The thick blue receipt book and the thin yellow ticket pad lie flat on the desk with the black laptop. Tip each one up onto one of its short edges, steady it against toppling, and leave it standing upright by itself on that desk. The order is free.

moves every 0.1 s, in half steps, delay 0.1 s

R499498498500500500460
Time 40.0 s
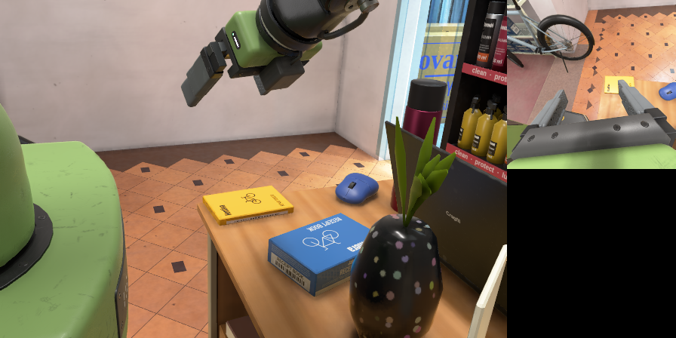C523 R496534398455564563581499558094e508442337

R502504500501498494460
R505512505503496486460
R511526515502492474500
R519540523504488458466
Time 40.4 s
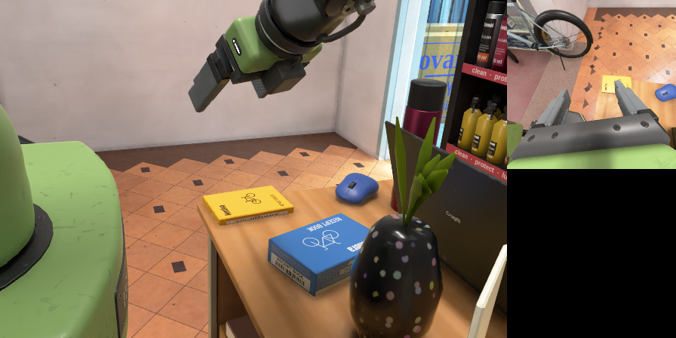C523 R497537400460567562579490561067e508443340

R524550530504484448500
R528554531502482445500
R530556532499480444500
R532554532495480443500
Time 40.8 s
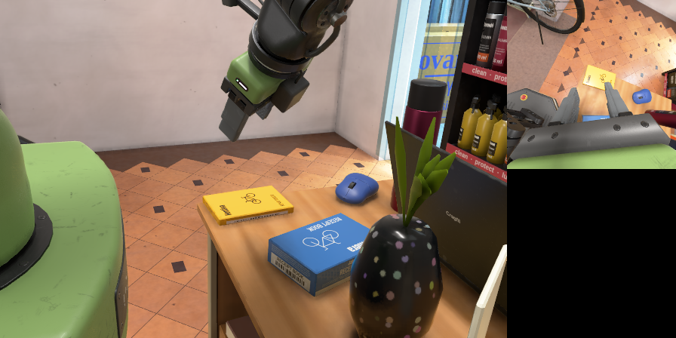C523 R503549407480578559560462571048e504445350

R534552532492478445500
R532550532490476444500
R533548534488476446500
R533548536486476447500
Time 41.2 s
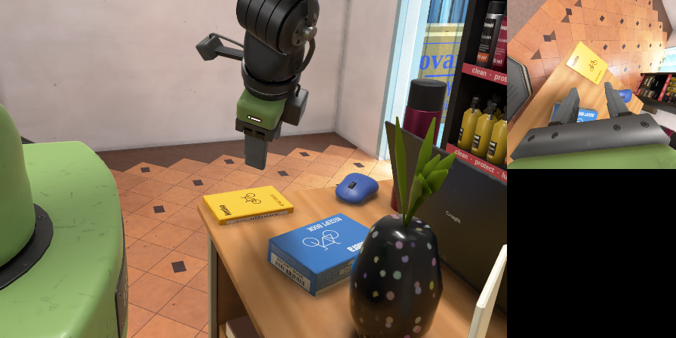C523 R511561415504585552527449582048e497450363

R531546536481476448500
R530544538479476450500
R530542540476476451500
R527540543474476453500
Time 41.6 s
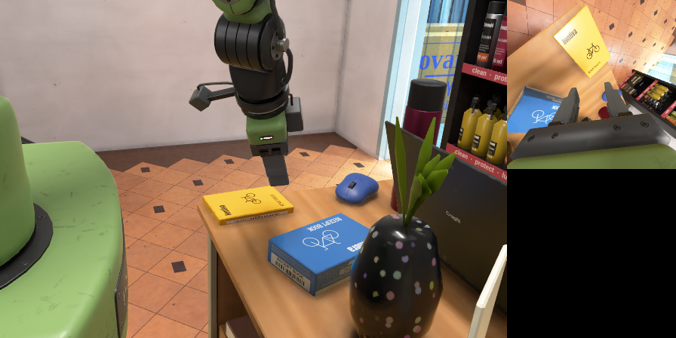C523 R517571424527587541493459591048e486460378

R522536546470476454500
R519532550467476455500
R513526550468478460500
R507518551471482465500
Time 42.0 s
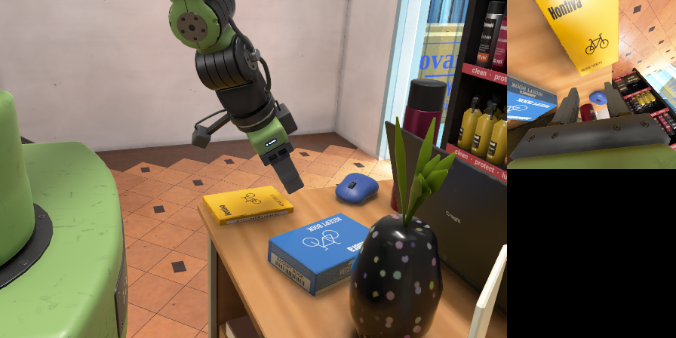C523 R522579435548583528467487593048e472476389

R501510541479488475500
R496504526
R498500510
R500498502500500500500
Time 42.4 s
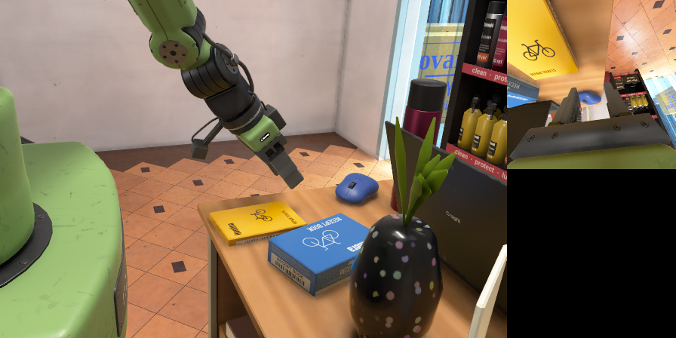C523 R522581441555580523461500592048e466485392

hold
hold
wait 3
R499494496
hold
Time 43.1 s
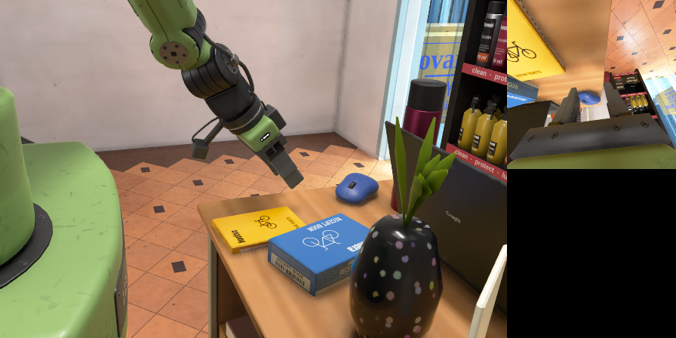C523 R522581441555580523461500592048e466485392

hold
R499498496500500500492
R503498486
R508500473
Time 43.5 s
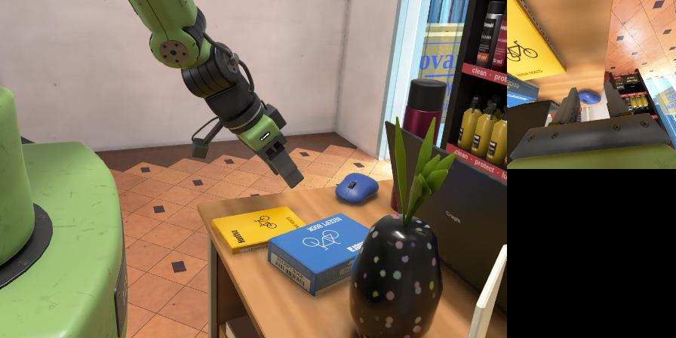C523 R522581441555580523461500592048e467484392

R513502454e505486497
R518506441e507484496
R519508435
R521510437
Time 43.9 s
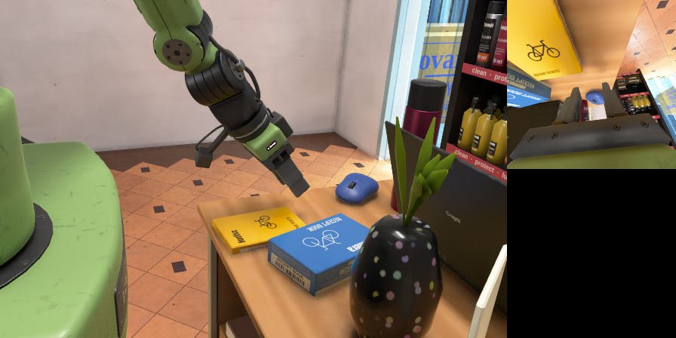C523 R525582431555580523461500592040e469480391

R518520459
R513528480
R496524489
R477512484
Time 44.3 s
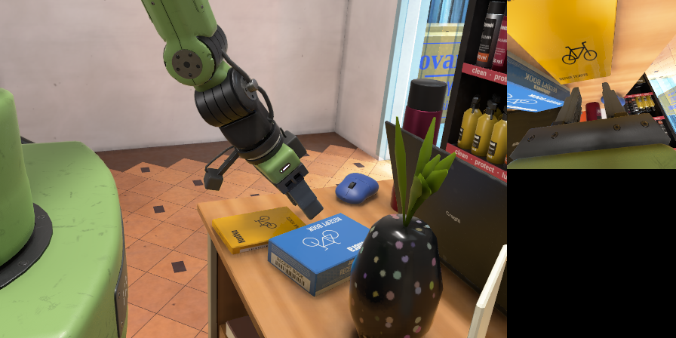C523 R528587423555580523461500592040e471483391

R453502473
R439500463
R448498467
R466498478
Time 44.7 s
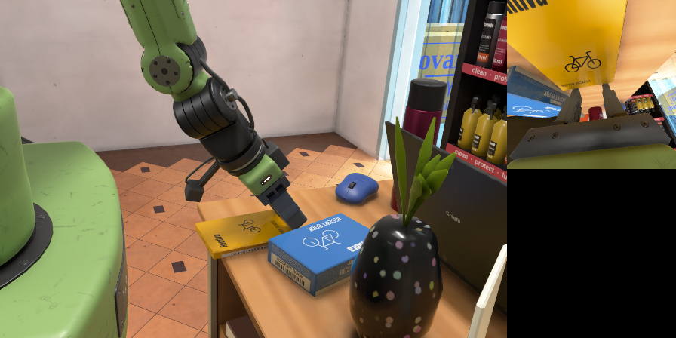C523 R519589417555580524461500592040e465481392

R482498488e509496498
Re536498494
Re549498491
Re552500489
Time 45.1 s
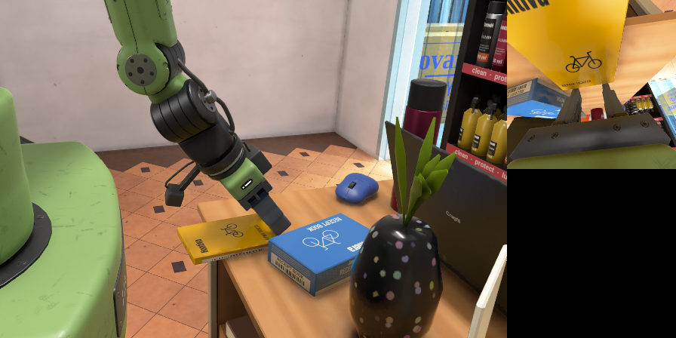C523 R515589415555580523461500592040e470480391

Re557504486
Re550508487
R500492498500498500540e542504487
R499476498497496497540e521488490
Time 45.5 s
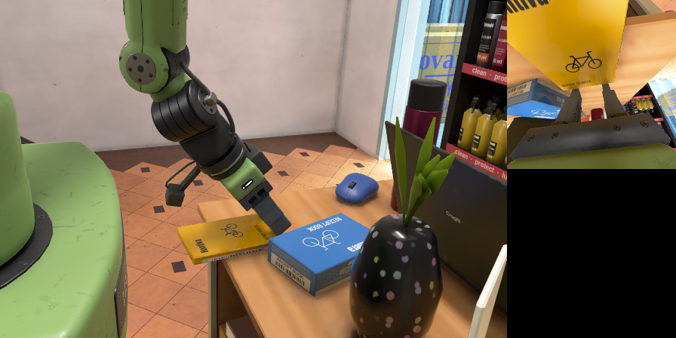C523 R515588416555580523461500592040e481481388

R493462494489494493540
R480456481474486488540
R464456469460476485540
R455464463455472481532
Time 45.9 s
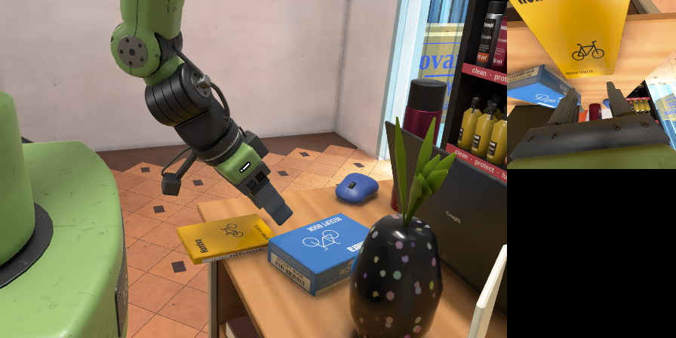C523 R513581413558579517453515587069e475474388

R454474460454474479500
R452478460452474478500
R449480462452474478500
R449482463453472481500
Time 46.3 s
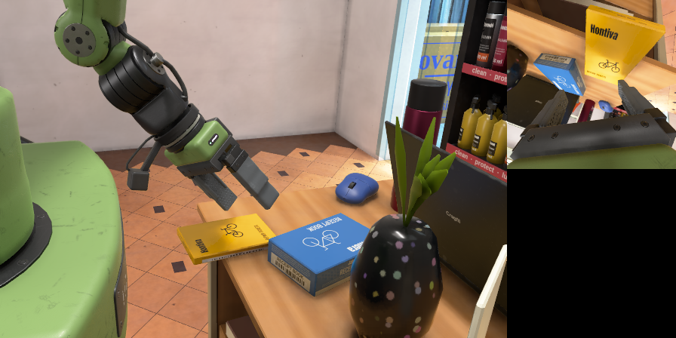C523 R502576405568574503442550564094e459475391

R448486465453472481500
R448488465454474479500
R448494467454474479500
R453510473454474479500
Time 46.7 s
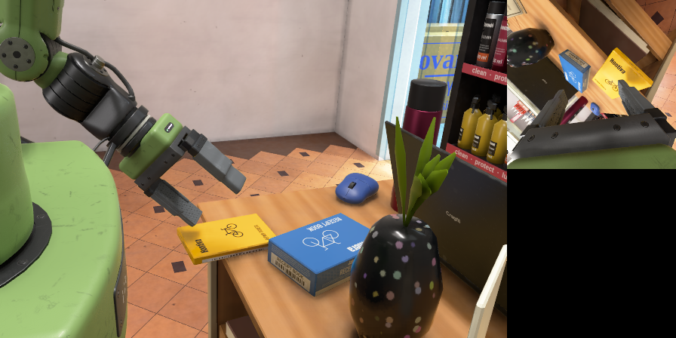C523 R491573398578562494442576529094e442481391

R461528481453474481500
R475544494455474481500
R489550504461476483500e455602490
R497544505476484488500e483582492
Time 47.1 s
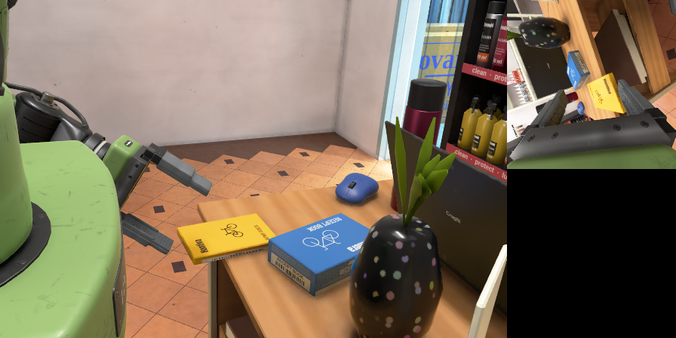C523 R484580395588548492452587490094e428500390

R500532502489494495500
R500514500498498500500
hold
hold
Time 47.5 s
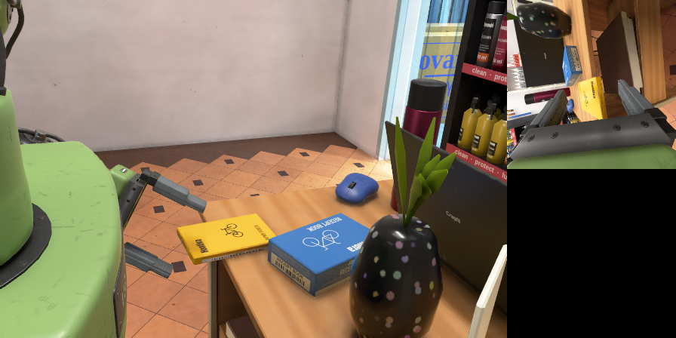C523 R484586396590544492456588481094e427506389

hold
hold
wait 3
R514500501
R528500504e502498500
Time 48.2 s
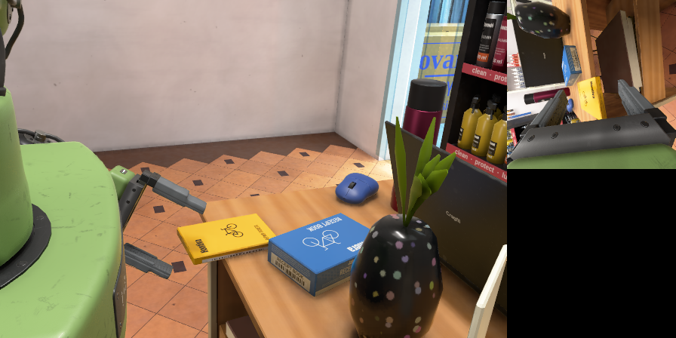C523 R485586396590544493455588481094e428506389

R541502508e512498503
R547502509
R544502506
R532500503
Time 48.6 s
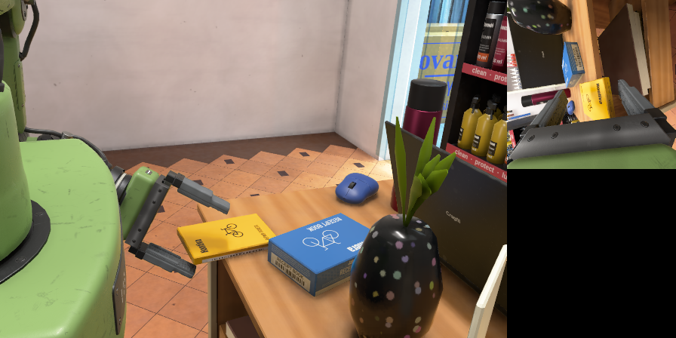C523 R494587398590544492455587481094e432507390

R516494502
R504486499500500500460
R497470497500500500460
R495458497500500500460
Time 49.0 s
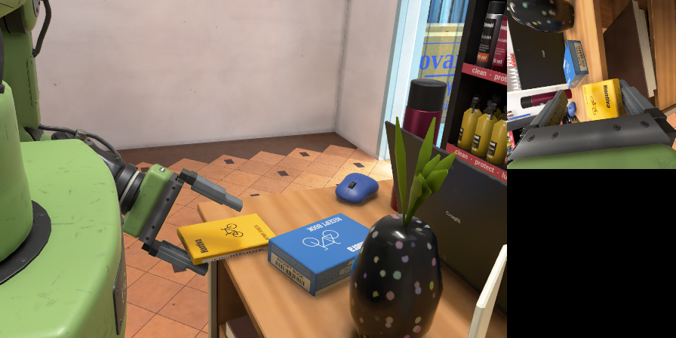C523 R496585399589544492455587481091e433504391

R497458497500500500460
R499466498500500500460
R500480500500500500460
R500492500500502500460
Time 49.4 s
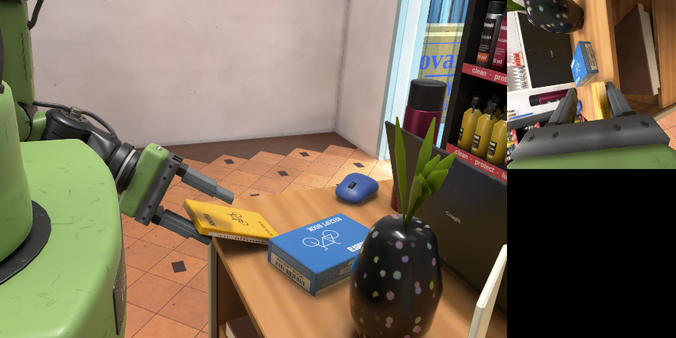C523 R495578398589544493455587481054e433497391

R500498498500502500460
R501498496500500498460
hold
hold
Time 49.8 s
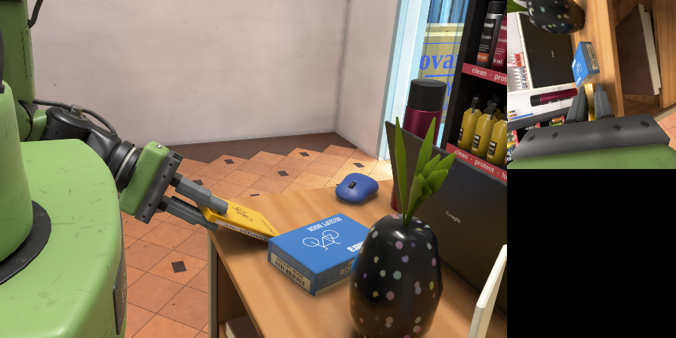C523 R495578398590544492456588481017e433497391

hold
hold
hold
R501492502498498508500
R505486505495496513500
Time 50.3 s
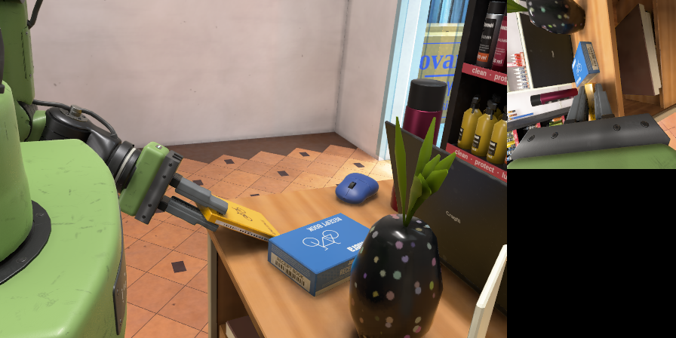C523 R495578399589545493454587480016e434496391

R510480511491492521500
R511474515487490528500
R512472521485488531500
R513476524485486531500
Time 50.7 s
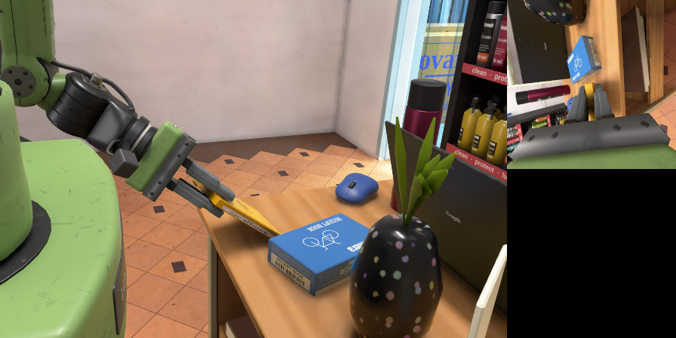C523 R498573402579561494440574469016e444480392

R513480526483486529500
R512480527483486529500
R514480530483486529500
R516482530481486528500
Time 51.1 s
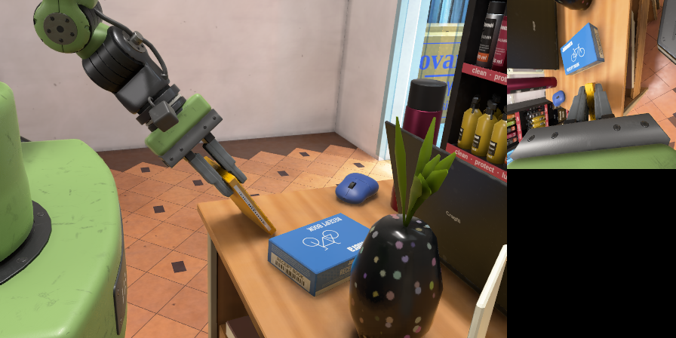C523 R501569408564576492430554453016e455469389

R516484530481488528500
R518486529479490530500
R521488525479494530500
R522492521479496528500
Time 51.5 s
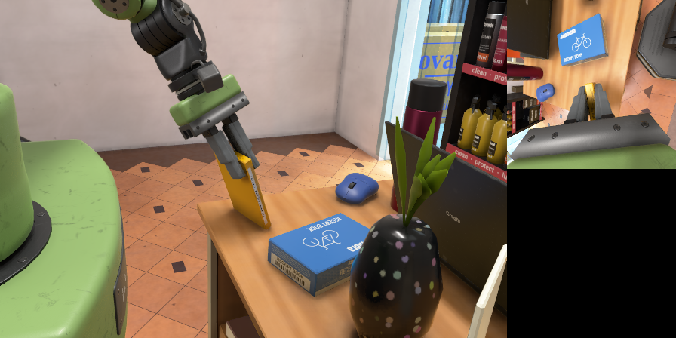C523 R505567415546587483424528441016e465467388

R524496520479498528500
R523496518479500528500
R518498512483500521500
R511500507489500512521
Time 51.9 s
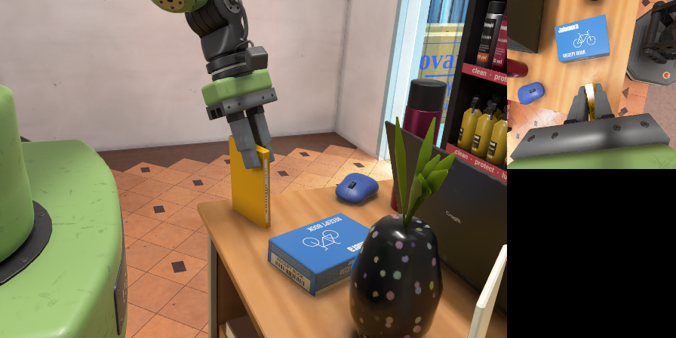C523 R509567419528591469422504438016e470477390

R504500501497500505500
R500500498500500502500
hold
hold
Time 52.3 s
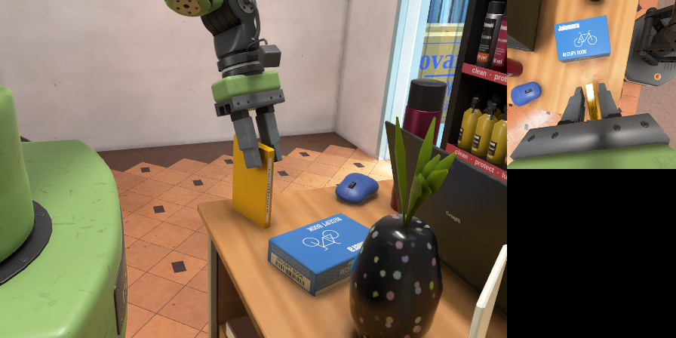C523 R510567420526591467422500438037e471480390

hold
hold
hold
hold
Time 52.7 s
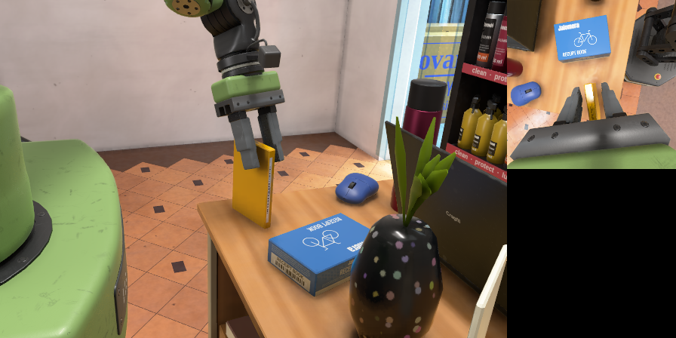C523 R510567420526591467422500438037e471480390

hold
hold
hold
R496482499500500500519
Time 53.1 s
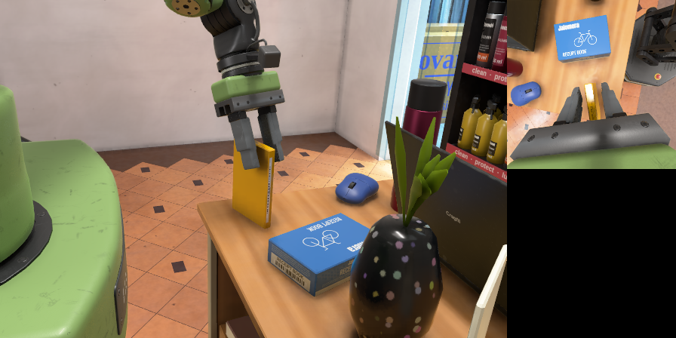C523 R510567420526591467422500438037e471480390

R493464503
R495438503500496498500
R503420503499488494500
R525422491499470487500
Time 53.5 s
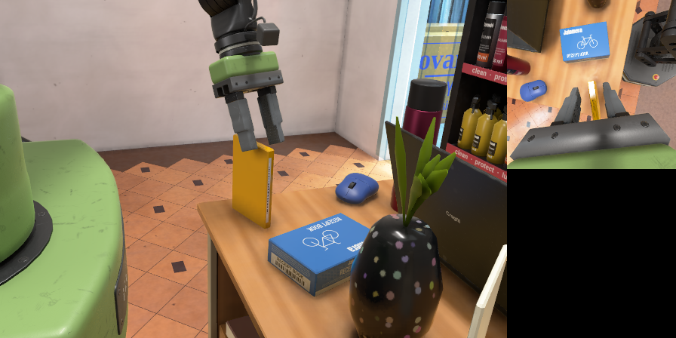C523 R510555421529590468424501435056e468472389

R548438478496452481500
R565458468497444477500
R572478463498444475500e494450474
R572500463498444475500
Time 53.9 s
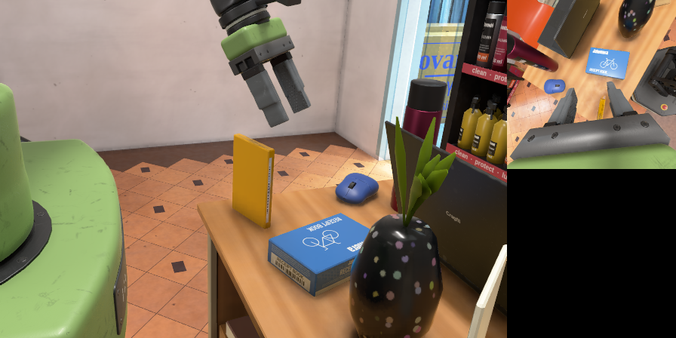C523 R523546415552583483455510411056e464458383

R571516467496442474500
R564528472496442474500
R557542474498444475500
R550552481497442477500
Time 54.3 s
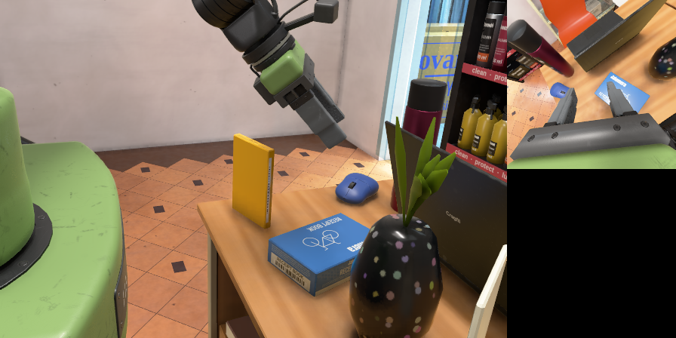C523 R537553409569572507498511401056e467458383

R545558484497442477500
R536564488498442475500
R529568490497444477500
R522566493499450479500
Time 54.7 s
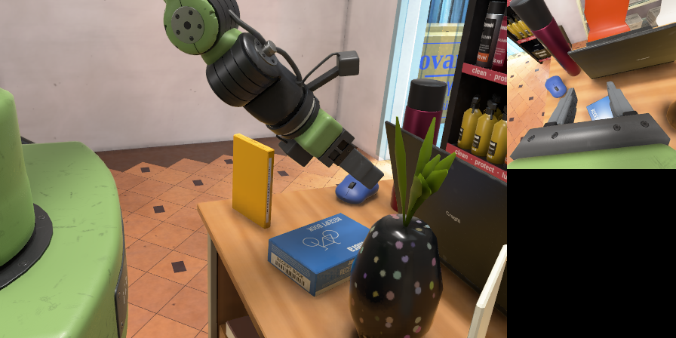C523 R545566407572560535541504409056e475473388

R518560494500458484500
R512542494500474490500
R506524493
R501510496
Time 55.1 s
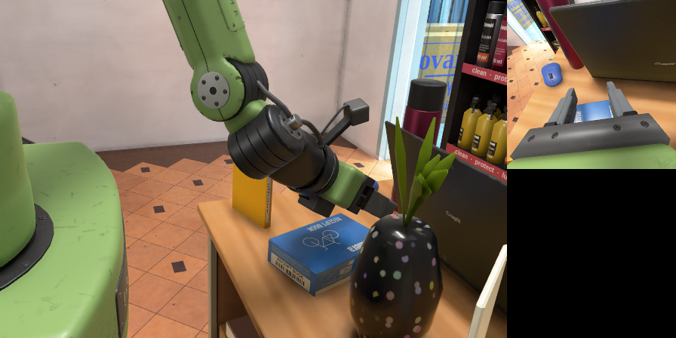C523 R548576406568554549559500419056e481486389

hold
hold
hold
R506506501
R513516507
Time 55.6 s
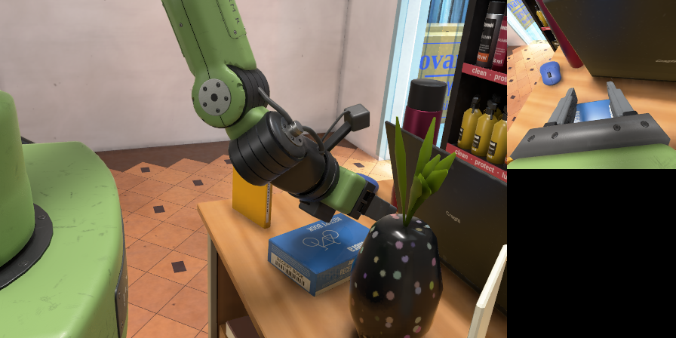C523 R549577406568554549559500419056e481488389

R516526510
R514528509
R500518490500508500500
R483506467500518500500
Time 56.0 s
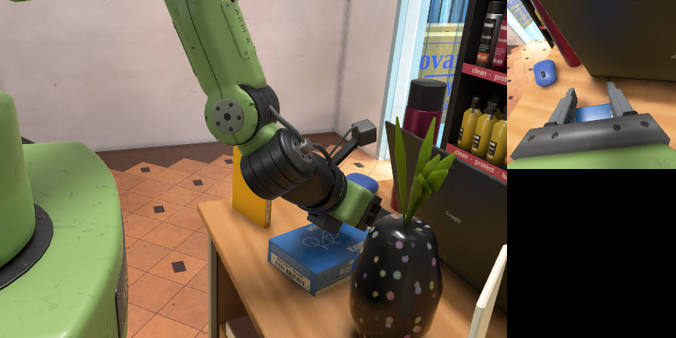C523 R552583407569555548557500418056e483493389

R467500447500530500500
R458500435500538500500
R452500431500544500500
R447500434500546500500
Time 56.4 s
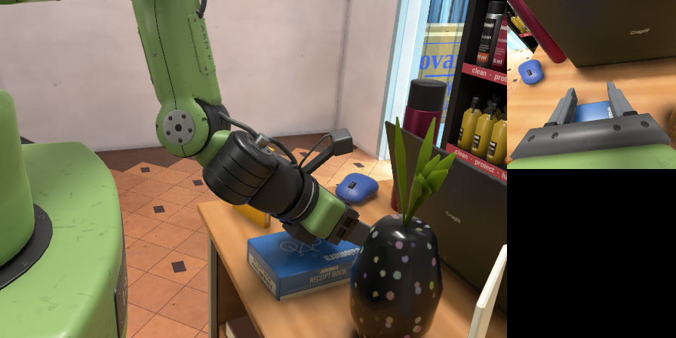C523 R543582395579554528534500406056e474496392

R442500439500546500500
R441500445500542500500
R452500458500534500500
R467496474502524500538
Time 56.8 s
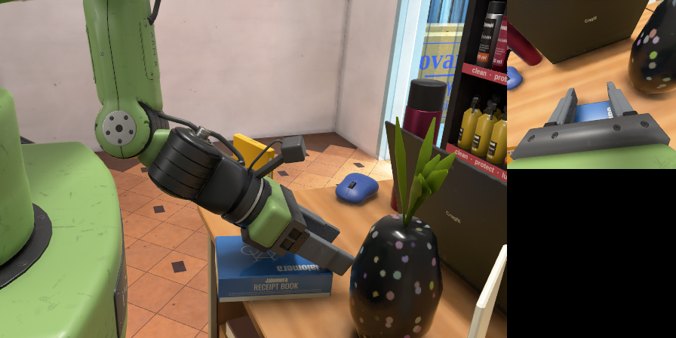C523 R532582384584554504505500400056e463496394

R482482488504514501500
R489464495506510499500
R471456500520520494500
R450458505534534487500
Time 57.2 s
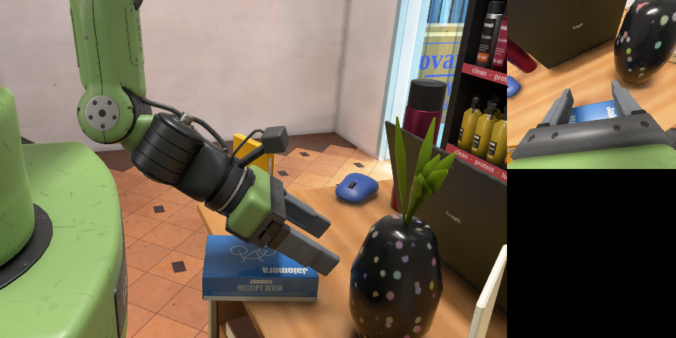C523 R528577383585553498493507401086e460490394

R437464506540540485500
R433474505542540485500
R432478503542540485500
R430480500542540485500
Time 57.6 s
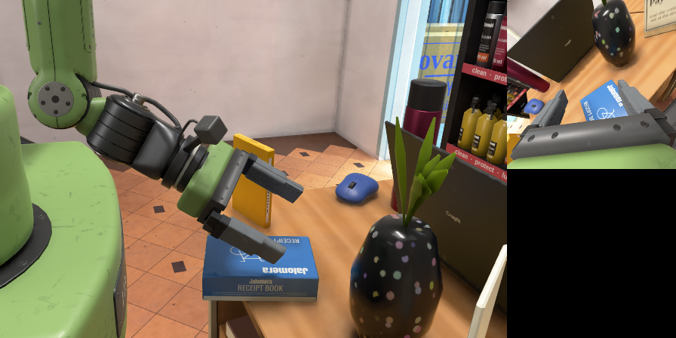C523 R513571384588545487468539414094e447488393

R428482500542540485500
R428484500542542485500
R429490498542542485500
R432498494542540485500
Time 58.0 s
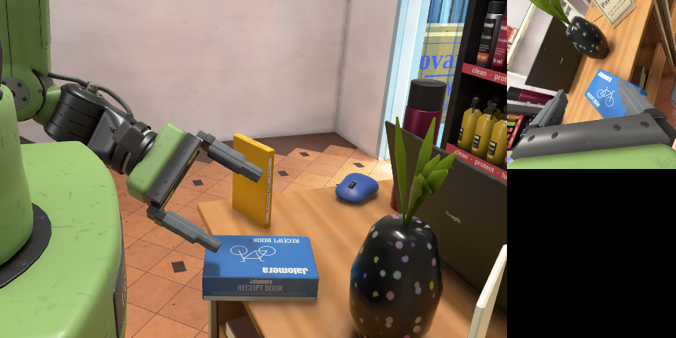C523 R498568385587542474451567444094e438487392

R448524492542540485500e468536497
R467550490542540485500e484552500
R484566488540540485500
R495570485538536488500
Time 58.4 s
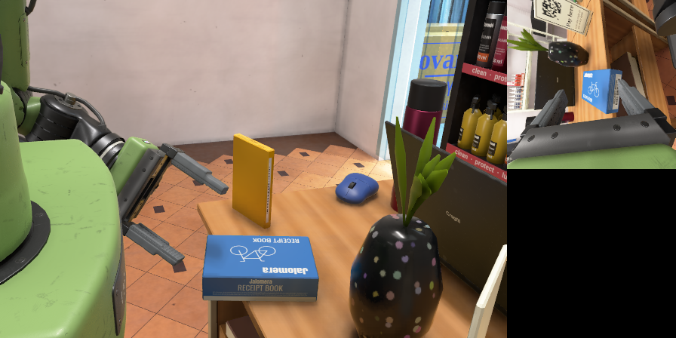C523 R489577383582542461449585484094e434498392

R501556488527524492500
R501540494511510496500
R500520498
hold
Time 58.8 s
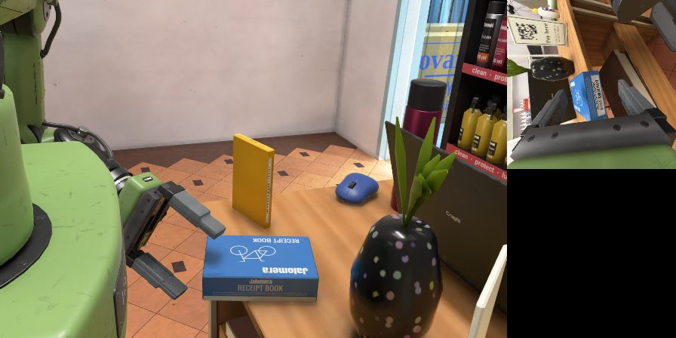C523 R489587381579543457452588500094e436507391

hold
R500498498
hold
R500498498502500500500
R507498497
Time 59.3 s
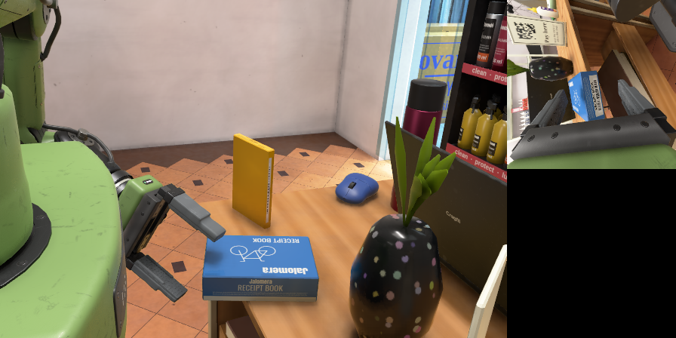C523 R489587381579544458452588500094e436507391

R519500496500498500500
R536500494
R551502491500498500500
R553502492500496500500
